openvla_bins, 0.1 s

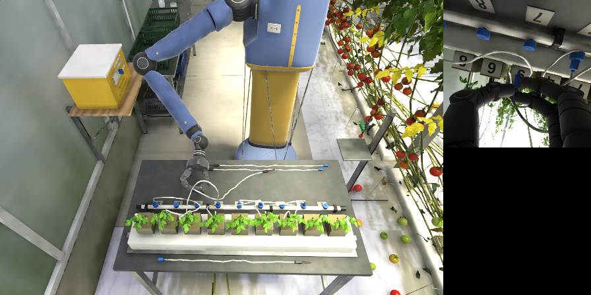R -131 210 1322, -9 89 -44, 99 14 7, 2, tips 0 -15 158, 15 15 161, -15 5 160. Base. Camera 2056, -4 -64 -77

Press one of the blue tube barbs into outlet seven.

130 137 128 124 132 126 0 128 128 128 128 128 128 128 128 128 128 128 128
